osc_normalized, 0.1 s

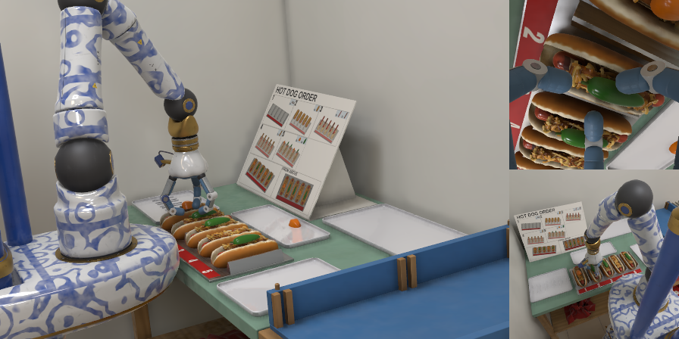R 333 175 61, 0 0 -100, 100 -9 0, 41, tips 0 -28 133, 24 14 133, -25 14 133. Base. Camera -301 -1544 609, 41 88 -24, 89 -44 -9

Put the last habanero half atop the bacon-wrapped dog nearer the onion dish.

[0.003, -0.001, 0.065, 0.000, 0.000, 0.000, 0.42, 0.000, 0.000, 0.000, 0.000, 0.000, 0.000, 0.000, 0.000, 0.000, 0.000, 0.000, 0.000]
